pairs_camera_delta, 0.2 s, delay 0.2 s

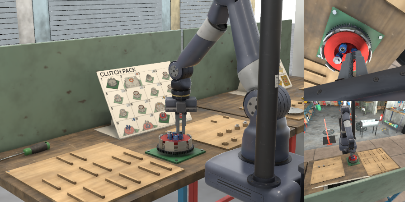R 106 106 1584, 1 97 23, 100 -1 -3, 9. Base. Camera 1422, -2 -97 -23

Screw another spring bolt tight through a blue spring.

position x=+1 y=+9 z=+1 rotation rx=+0.7 ry=+38.2 rz=+8.7 grip=-9 | base forward=+0 left=+0 turn_left=+0.0
